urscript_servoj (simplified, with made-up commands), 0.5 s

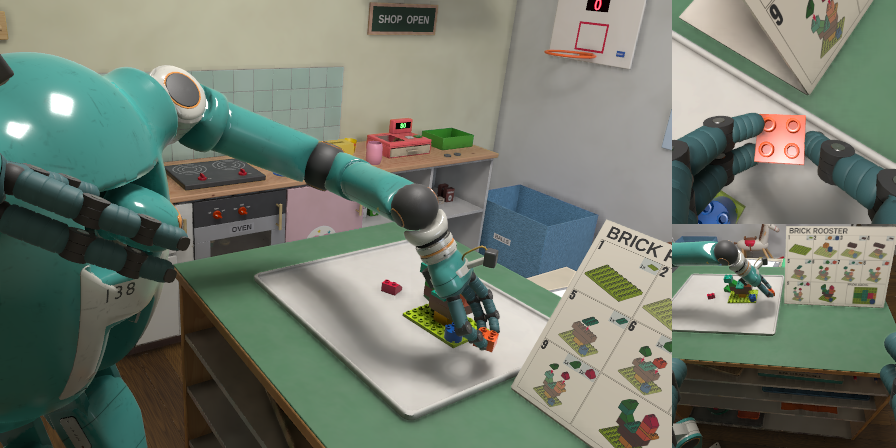R joints 31 61 50 128 -63 94 -94, 338 -285 413, 48 75 -46, 85 -53 2, 126, tips 0 -75 146, 12 74 147, -12 74 147. L joints 56 55 -40 102 -139 74 -49, 604 248 73, 57 0 -82, -14 -99 -10, 24, tips 0 20 145, 12 -21 146, -12 -22 147. Torso joints 454. Base. Camera 614 -641 591, -27 89 -38, 95 31 6
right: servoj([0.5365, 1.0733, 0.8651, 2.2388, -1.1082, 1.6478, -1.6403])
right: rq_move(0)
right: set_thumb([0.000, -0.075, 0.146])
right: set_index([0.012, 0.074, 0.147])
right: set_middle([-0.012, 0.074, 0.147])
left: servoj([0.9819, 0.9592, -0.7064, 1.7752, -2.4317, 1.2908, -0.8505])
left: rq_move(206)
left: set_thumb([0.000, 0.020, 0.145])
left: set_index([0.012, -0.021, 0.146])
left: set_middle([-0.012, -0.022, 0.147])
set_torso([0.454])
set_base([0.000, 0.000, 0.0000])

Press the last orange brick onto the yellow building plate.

right: servoj([0.5349, 1.0713, 0.8630, 2.2376, -1.1102, 1.6485, -1.6426])
left: servoj([0.8510, 1.3139, -0.5496, 1.8666, -1.9669, 1.0453, -1.3851])
left: rq_move(236)
left: set_thumb([0.000, -0.001, 0.136])
left: set_index([0.012, -0.003, 0.140])
left: set_middle([-0.012, -0.003, 0.140])
set_base([0.000, 0.000, -0.0002])
